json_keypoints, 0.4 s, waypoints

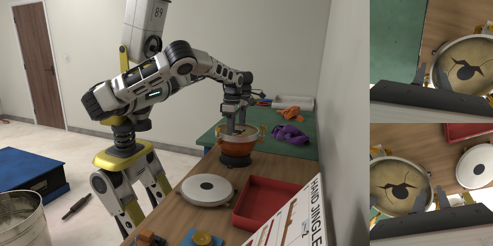R 388 136 176, 0 0 -100, -1 -100 0, 27. L 390 324 160, 0 0 -100, -1 -100 0, 27. Base. Camera 629 -763 504, -43 85 -30, 90 44 -2
{"right": {"points": [388.0, 136.4, 296.3, 387.8, 159.6, 176.2, 387.3, 112.6, 176.4]}, "left": {"points": [390.1, 324.2, 280.0, 390.1, 300.5, 160.1, 390.5, 347.5, 160.0]}, "base": [0.0, 0.0, 0.000]}

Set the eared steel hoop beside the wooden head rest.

{"right": {"points": [387.8, 135.5, 280.0, 387.9, 159.2, 160.0, 387.4, 112.3, 159.9]}, "left": {"points": [389.8, 324.1, 278.4, 390.0, 300.4, 158.4, 390.4, 347.3, 158.3]}, "base": [-0.1, 0.0, 0.000]}
